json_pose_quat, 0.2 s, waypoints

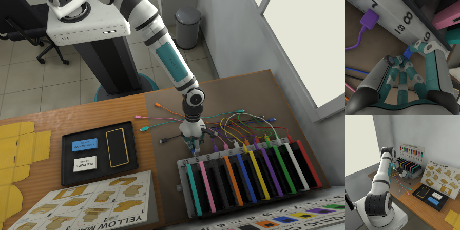R 669 391 842, 55 -7 -83, -26 -96 -9, 0, tips 0 -8 148, 39 -15 146, 7 3 150, -2 6 150, -8 -3 151. Base. Camera 822 288 1599, -38 6 -92, 19 98 -2
{"arm": {"position": [0.669, 0.391, 0.842], "rotation": [0.006, -0.946, 0.141, -0.291], "gripper": 0.000, "thumb": [0.000, -0.008, 0.148], "index": [0.039, -0.015, 0.146], "middle": [0.007, 0.003, 0.150], "ring": [-0.002, 0.006, 0.150], "little": [-0.008, -0.003, 0.151]}, "base": [0.000, 0.000, 0.000]}

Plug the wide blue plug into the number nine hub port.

{"arm": {"position": [0.673, 0.390, 0.842], "rotation": [0.006, -0.947, 0.142, -0.289], "gripper": 0.005, "thumb": [0.000, 0.003, 0.141], "index": [0.030, -0.010, 0.143], "middle": [-0.008, -0.010, 0.140], "ring": [0.008, -0.010, 0.141], "little": [0.011, 0.004, 0.140]}}
